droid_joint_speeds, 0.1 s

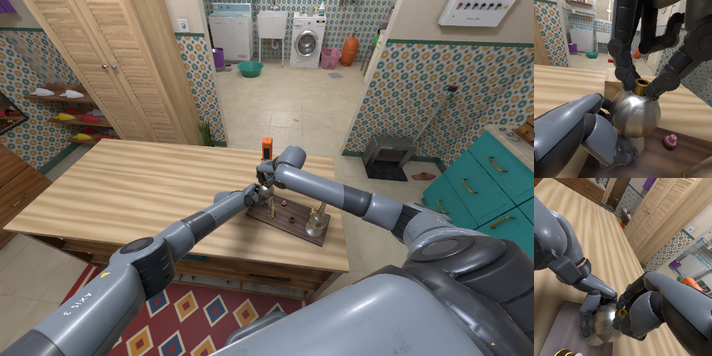R joints 19 48 -37 105 36 -54 25, 579 -203 137, -1 1 -100, 93 36 -1, 11, tips 18 33 123, 25 59 124, 6 61 124, -13 42 57. L joints 55 -2 -80 36 93 -12 27, 583 -198 28, -25 -64 -73, -95 29 6, 25, tips 20 -18 124, 26 -75 125, 6 -44 70, -13 -41 62. Torso joints 782. Base. Camera 117 -26 738, 61 -24 -75, -37 -93 0

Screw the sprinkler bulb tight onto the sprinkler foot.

[0.01, -0.79, 0.02, -0.20, -1.43, -1.25, 1.88, 1.00, -0.006, 0.015, -0.010, 0.000, 0.000, 0.000, 0.000, 0.000, 0.000, 0.000, 0.000, 0.000, 0.00, -0.05, 0.11, -0.10, 0.05, -0.05, -0.16, 0.89, 0.000, 0.000, 0.000, 0.000, 0.000, 0.000, 0.000, 0.000, 0.000, 0.000, 0.000, 0.000, 0.000, 0.000, 0.000, 0.00]
